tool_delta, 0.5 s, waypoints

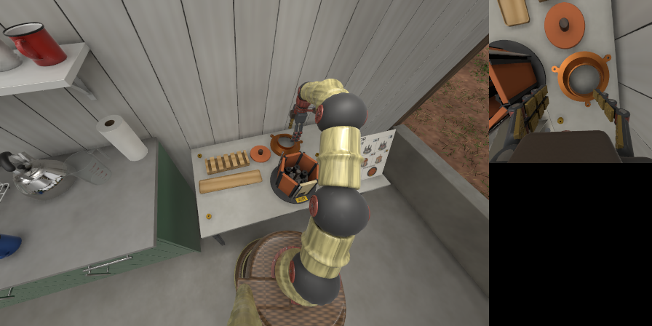R 291 738 688, -1 100 -1, -8 1 100, 98. Base. Camera 924, 0 84 54, 100 0 0

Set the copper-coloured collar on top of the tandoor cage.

R489550590499500511534 B500500500
